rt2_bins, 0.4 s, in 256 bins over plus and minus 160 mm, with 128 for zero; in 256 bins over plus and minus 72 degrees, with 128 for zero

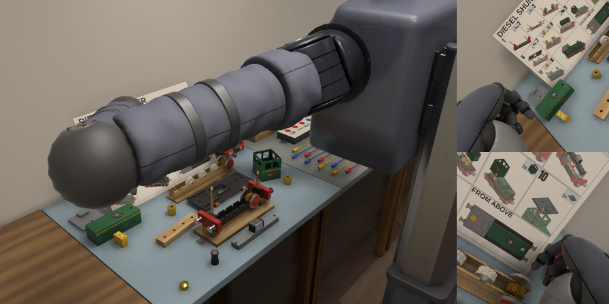R 598 -196 82, 0 10 -99, 100 -1 0, 37, tips 15 11 124, 15 82 126, 6 44 74, -10 40 66, -22 39 59. L 440 299 261, 0 0 -100, -94 34 0, 34, tips 15 -13 125, 15 -80 125, 6 -44 74, -10 -40 66, -21 -39 59. Base. Camera -257 766 774, 58 -66 -48, -75 -66 0

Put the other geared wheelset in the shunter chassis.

0 130 128 102 128 128 128 157 128 128 128 128 128 128 128 128 128 128 128 128 128 128 128 128 128 128 128 128 128 163 128 128 128 128 128 128 128 128 128 128 128 128 128 128 128 128 128 128
